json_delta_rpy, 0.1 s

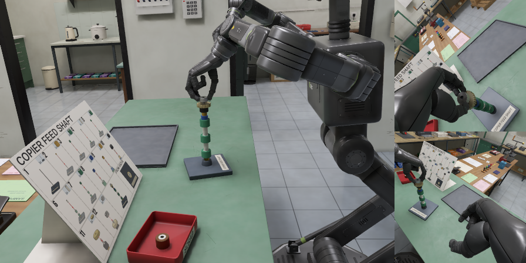R 376 -194 337, -17 39 -91, 92 40 0, 26, tips 15 18 124, 15 75 125, 6 44 74, -10 40 66, -21 39 59. L 450 129 250, 0 0 -100, -100 10 0, 20, tips 15 -30 124, 23 -65 125, 6 -65 125, -10 -42 56, -22 -42 50. Base. Camera 364 1199 540, 10 -93 -35, -99 -8 -6

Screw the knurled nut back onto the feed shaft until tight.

{"left": {"rotation": {"roll": -0.1, "pitch": 0.1, "yaw": 10.0}, "grip": 0.06}}
